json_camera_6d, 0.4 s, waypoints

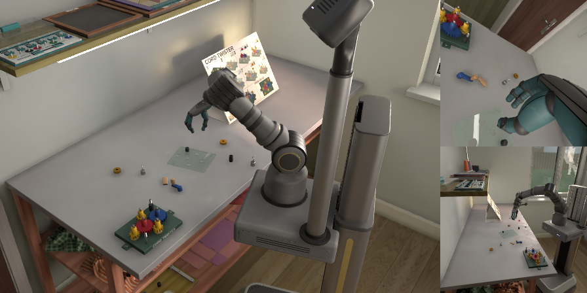R -82 -66 1738, 0 83 56, -98 11 -17, 26, tips 12 20 105, 20 59 105, 5 59 106. Base. Camera 1110, 0 -82 -57
{"arm": {"position": [-0.082, -0.066, 1.738], "rotation": [0.201, 0.554, -0.808, -0.979, 0.110, -0.169], "gripper": 0.026, "thumb": [0.012, 0.020, 0.105], "index": [0.020, 0.059, 0.105], "middle": [0.005, 0.059, 0.106]}, "base": [0.000, 0.000, 0.000]}

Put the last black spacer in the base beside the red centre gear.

{"arm": {"position": [-0.083, 0.012, 1.791], "rotation": [0.201, 0.554, -0.808, -0.980, 0.111, -0.168], "gripper": 0.026, "thumb": [0.013, 0.020, 0.105], "index": [0.020, 0.059, 0.105], "middle": [0.005, 0.059, 0.106]}, "base": [0.000, 0.000, 0.000]}
